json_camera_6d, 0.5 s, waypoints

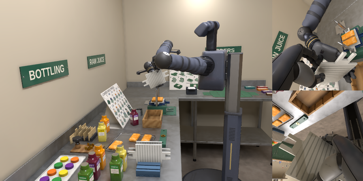R 141 -86 1596, 6 10 -99, 41 90 11, 96, tips 15 -17 120, 21 113 119, 4 103 125, -13 111 119, -27 112 97. L 156 -154 1597, -26 93 24, 20 30 -93, 20, tips 15 -29 125, 24 -64 126, 6 -64 125, -10 -41 64, -22 -40 58. Base. Camera 1414, -5 -98 -21
{"right": {"position": [0.141, -0.086, 1.596], "rotation": [-0.909, 0.418, -0.012, 0.414, 0.904, 0.111], "gripper": 0.096, "thumb": [0.015, -0.017, 0.120], "index": [0.021, 0.113, 0.119], "middle": [0.004, 0.103, 0.125], "ring": [-0.013, 0.111, 0.119], "little": [-0.027, 0.112, 0.097]}, "left": {"position": [0.156, -0.154, 1.597], "rotation": [0.944, 0.192, 0.268, 0.204, 0.299, -0.932], "gripper": 0.020, "thumb": [0.015, -0.029, 0.125], "index": [0.024, -0.064, 0.126], "middle": [0.006, -0.064, 0.125], "ring": [-0.010, -0.041, 0.064], "little": [-0.022, -0.040, 0.058]}, "base": [0.000, 0.000, 0.000]}

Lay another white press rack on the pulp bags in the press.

{"right": {"position": [0.161, -0.095, 1.618], "rotation": [-0.903, 0.422, -0.086, 0.384, 0.879, 0.281], "gripper": 0.095, "thumb": [0.013, -0.012, 0.121], "index": [0.021, 0.108, 0.121], "middle": [0.004, 0.097, 0.126], "ring": [-0.013, 0.109, 0.120], "little": [-0.028, 0.111, 0.098]}, "left": {"position": [0.107, -0.177, 1.539], "rotation": [0.901, 0.067, 0.429, 0.402, 0.243, -0.883], "gripper": 0.020, "thumb": [0.015, -0.029, 0.125], "index": [0.024, -0.064, 0.126], "middle": [0.006, -0.064, 0.125], "ring": [-0.010, -0.041, 0.066], "little": [-0.021, -0.040, 0.059]}, "base": [0.000, 0.000, 0.000]}
